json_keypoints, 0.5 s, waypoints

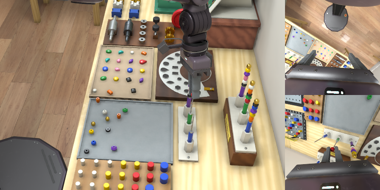R 571 -514 169, -5 -27 -96, 19 94 -28, 14. L 304 -52 413, 0 0 -100, 0 100 0, 110. Base. Camera 85 -1170 922, 32 65 -69, 90 -43 2
{"right": {"points": [577.4, -481.4, 284.4, 567.9, -530.3, 173.9, 574.1, -498.4, 164.4]}, "left": {"points": [304.4, -52.9, 532.8, 304.2, 12.5, 413.1, 304.2, -117.5, 412.6]}, "base": [0.0, 0.0, 0.000]}

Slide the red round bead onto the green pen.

{"right": {"points": [577.1, -482.0, 271.3, 567.9, -529.3, 160.4, 573.6, -500.6, 151.9]}, "left": {"points": [304.3, -52.8, 532.9, 304.0, 12.6, 413.1, 304.0, -117.4, 412.7]}}
